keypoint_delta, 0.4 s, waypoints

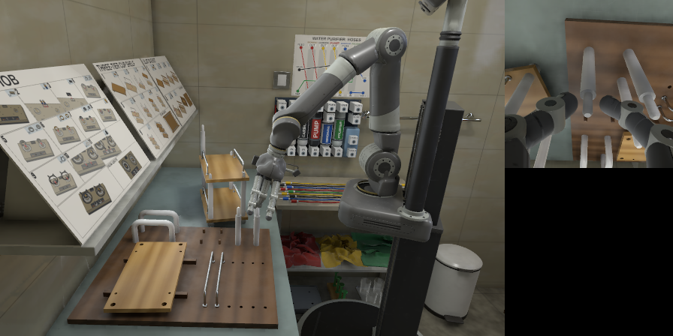R 35 498 1069, -29 96 0, 0 0 -100, 23, tips 0 -24 175, 30 125 157, 0 22 178, -30 122 159. Camera 647, 1 33 94, 100 -3 0

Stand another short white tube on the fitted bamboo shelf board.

R500500500500500489500500511t500506500i500500500m500494500r500503497
